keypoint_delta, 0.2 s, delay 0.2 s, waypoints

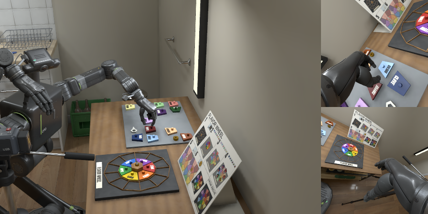R -482 603 1271, -1 100 1, 96 1 -28, 96, tips 15 -12 123, 21 106 124, 4 106 125, -13 107 122, -28 104 102. L -74 902 1699, 0 100 -1, -93 1 36, 17, tips 15 -25 124, 15 -69 125, 6 -44 74, -10 -40 66, -22 -39 59. Base. Camera 997, -1 43 90, 100 1 0

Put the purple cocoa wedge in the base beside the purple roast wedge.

R500500500500501499500500499t500500500 L499501622501500486496501519t500500500i500501500m500500500r500500500l501500499 B500500500
